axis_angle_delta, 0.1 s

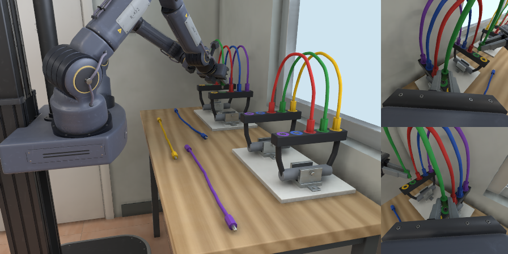R 575 178 194, 61 61 -50, 71 -71 -1, 15. L 573 388 195, 61 -61 -51, -70 -71 0, 15. Base. Camera 185 -989 376, 20 93 -30, 98 -22 -1

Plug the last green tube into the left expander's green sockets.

right position: 0.0 0.0 -1.3; gripper: 0.0
left position: 0.0 0.0 -1.4; rotation: 0.98 0.15 0.16 0.1; gripper: 0.0
base: 0.0 0.0 0.0
